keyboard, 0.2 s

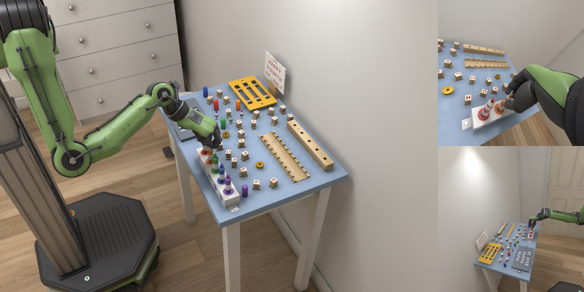R -66 805 867, 10 99 10, 94 -6 -33, 12, tips 15 33 124, 24 61 125, 5 60 125, -10 43 56. Base. Camera 927, -3 69 73, 100 4 0

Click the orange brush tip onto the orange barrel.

> d9 r18 w10 k1 q2 l1 z15 thumb 0 -5 0 index 0 5 0 middle 0 5 0 ring 0 -1 5
